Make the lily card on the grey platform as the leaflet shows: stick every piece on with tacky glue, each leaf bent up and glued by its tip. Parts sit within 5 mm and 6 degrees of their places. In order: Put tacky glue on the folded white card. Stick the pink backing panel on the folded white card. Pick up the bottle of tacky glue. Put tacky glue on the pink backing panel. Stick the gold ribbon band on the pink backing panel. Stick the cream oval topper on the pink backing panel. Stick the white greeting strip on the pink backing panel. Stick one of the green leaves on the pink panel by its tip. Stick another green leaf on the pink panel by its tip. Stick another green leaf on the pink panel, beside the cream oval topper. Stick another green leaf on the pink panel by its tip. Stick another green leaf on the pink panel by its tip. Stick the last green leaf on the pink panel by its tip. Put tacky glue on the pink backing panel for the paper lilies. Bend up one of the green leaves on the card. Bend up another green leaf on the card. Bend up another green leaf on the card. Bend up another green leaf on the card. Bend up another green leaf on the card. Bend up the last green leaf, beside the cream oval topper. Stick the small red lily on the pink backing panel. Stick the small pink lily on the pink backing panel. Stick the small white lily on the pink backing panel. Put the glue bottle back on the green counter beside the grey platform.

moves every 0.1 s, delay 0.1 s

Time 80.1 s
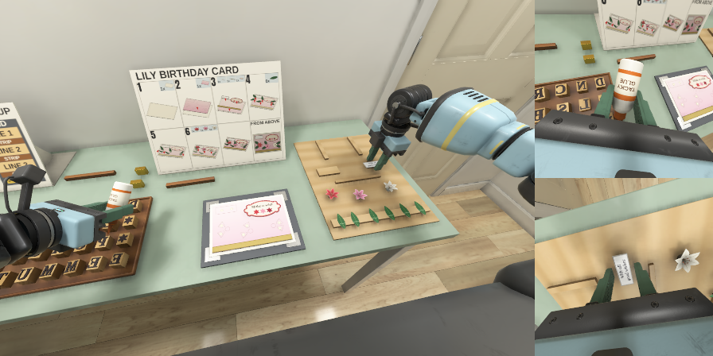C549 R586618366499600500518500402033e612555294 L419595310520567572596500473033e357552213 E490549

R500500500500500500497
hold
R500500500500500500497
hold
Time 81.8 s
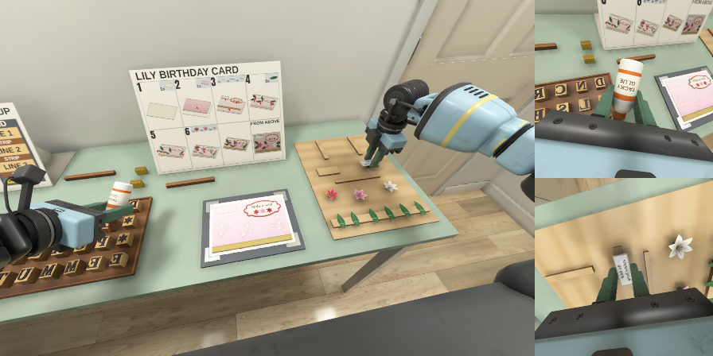C549 R576612362500600500518500402023e612554294 L419595310520567572596500473033e357552213 E490549

R440492478
R435497476
R432499475e476501514
R433500475
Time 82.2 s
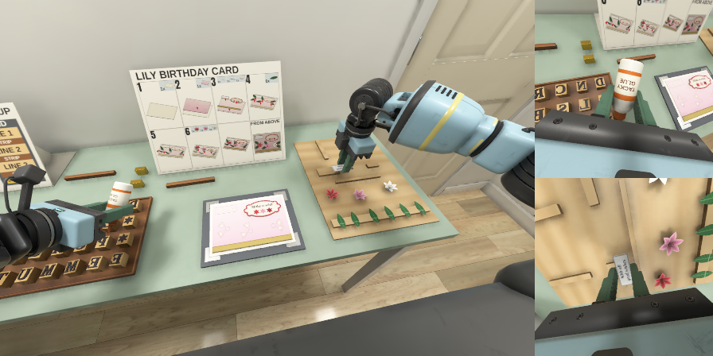C549 R548610352500600500518500402023e604555299 L419596311520567572596500473033e357552213 E490549

R435500476
R437501476
R437500477
R435500476
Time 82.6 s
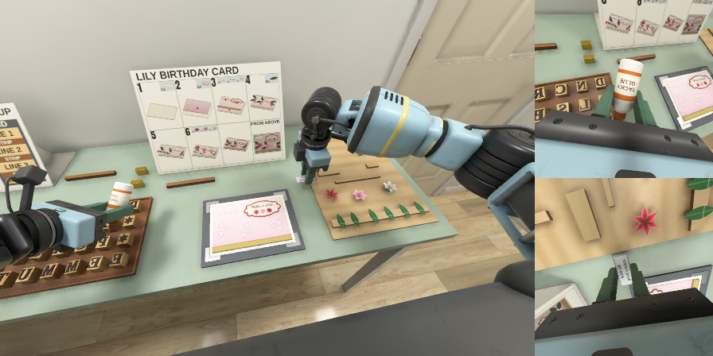C549 R519610341500600499518500402023e588557306 L419596311520567572596500473033e357552214 E490549

R433500475
R434501475
R436503476
R438507477
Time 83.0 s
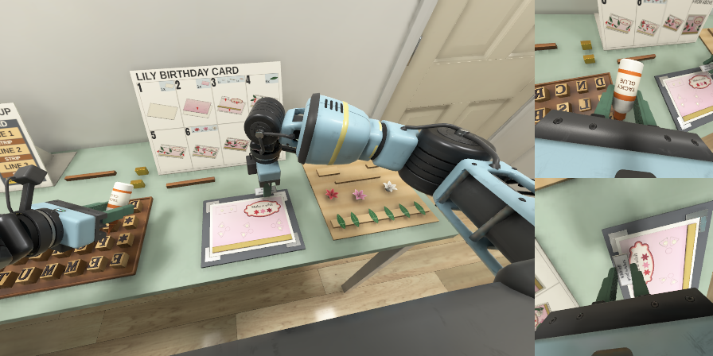C549 R490611330500600499518499402023e565559309 L419596311520567572596500473033e357552214 E490549

R442511479
R457511484
R474507490
R489503496
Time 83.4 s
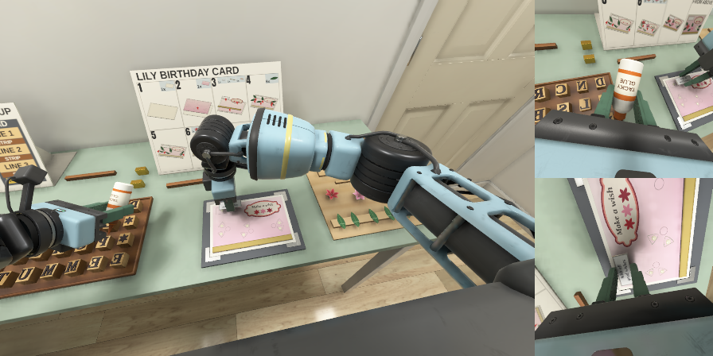C549 R471615323500600499518499402023e547561307 L419596311520567572596500473033e357552214 E490549

R497501499
hold
hold
R500504501
R500508501501500500500
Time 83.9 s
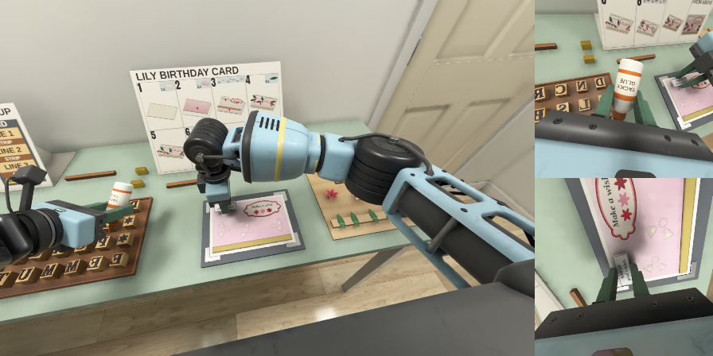C549 R470616323499600499518499402023e546561307 L419596311520567572596500473033e357552213 E490549

R500509500
R499507500
hold
hold
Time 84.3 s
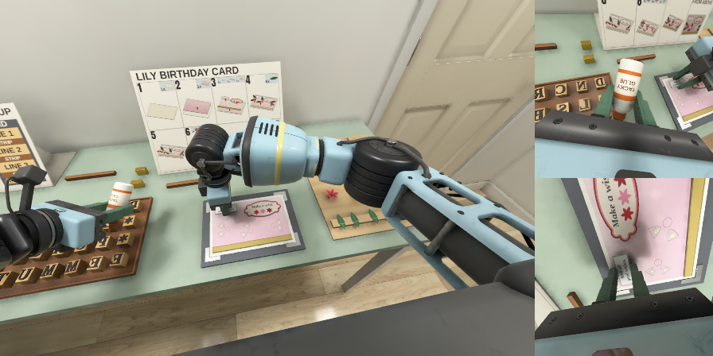C549 R470619323500600500518500402023e546563307 L419596311520567572596500473033e357552213 E490549

hold
R501500500500500500506
hold
R500500500
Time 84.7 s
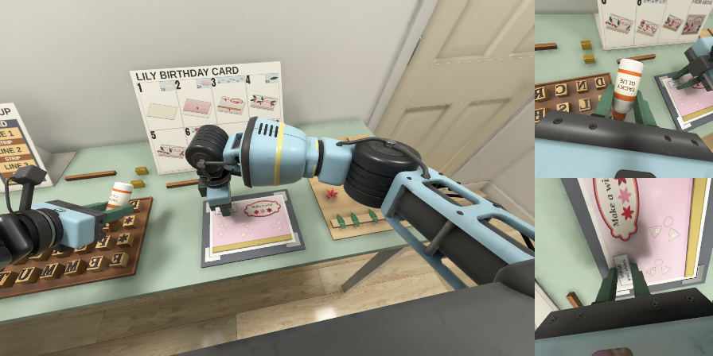C549 R470619323500600500518500402029e546563307 L419596311520567572596500473033e357552213 E490549

hold
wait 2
R501496500
R503491500500500500527
R511485499
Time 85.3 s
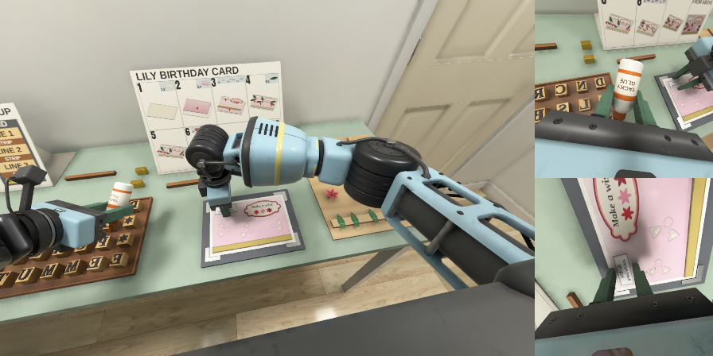C549 R470618323500600500518500402031e547562307 L419596311520567572596500473033e357552213 E490549

R522483497
R537484496
R549486494
R558491493
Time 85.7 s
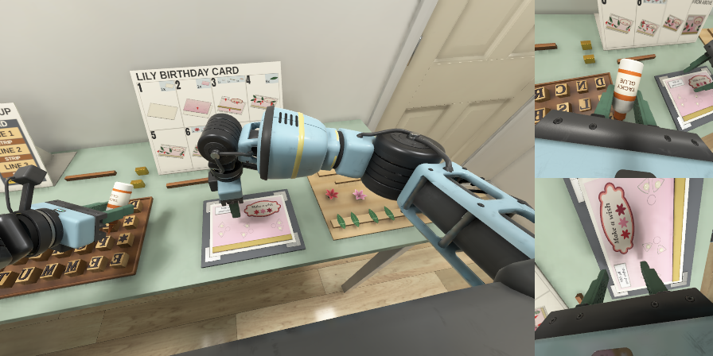C549 R483611322499600501518501402056e563559309 L419596311520567572596500473033e357552213 E490549

R563496492
R565499492
R565500492
R563501492e560495480
